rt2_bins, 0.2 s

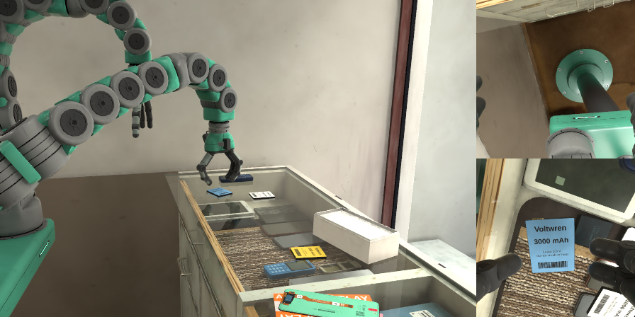R 642 193 987, 2 1 -100, 87 49 2, 57, tips 0 -38 136, 12 36 137, -12 36 137. L 420 235 1141, 0 0 -100, -14 -99 0, 126, tips 0 75 145, 12 -74 147, -12 -74 147. Camera 503 -1065 1361, 15 96 -24, 99 -15 1

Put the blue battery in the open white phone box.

0 128 126 115 128 128 128 139 128 128 128 128 128 128 128 128 128 128 128 128 128 128 128 0 128 128 128 128 128 128 128 128 128
